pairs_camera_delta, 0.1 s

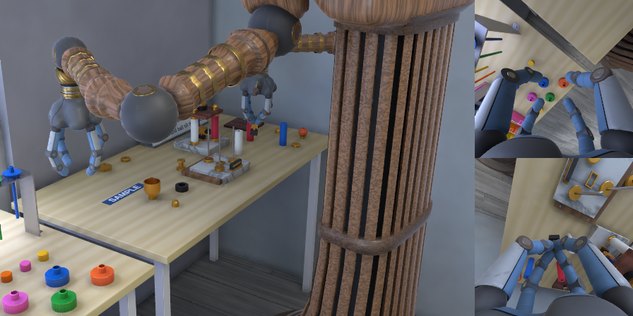R 66 -141 2279, -7 90 42, -61 -37 70, 7, tips 0 -13 176, 13 -1 176, 0 13 176, -11 0 171. L -401 15 1574, -2 93 37, 63 -27 72, 69, tips 0 45 179, 44 0 179, 0 -44 179, -44 0 179. Base. Camera 874, 2 -93 -37

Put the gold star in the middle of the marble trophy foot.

R: position x=-3 y=-43 z=-22 rotation rx=-0.2 ry=-2.3 rz=-1.3 grip=-7 thumb thumb_x=+0 thumb_y=+7 thumb_z=-4 index index_x=-14 index_y=+2 index_z=-9 middle middle_x=+0 middle_y=-15 middle_z=-9 ring ring_x=+6 ring_y=+0 ring_z=-2 | L: position x=+0 y=+0 z=+0 rotation rx=+0.0 ry=+0.0 rz=+0.1 grip=+1 thumb thumb_x=+0 thumb_y=+1 thumb_z=+0 index index_x=+1 index_y=+0 index_z=+0 middle middle_x=+0 middle_y=-1 middle_z=+0 ring ring_x=+0 ring_y=+0 ring_z=+0 | base forward=+0 left=+0 turn_left=+0.0
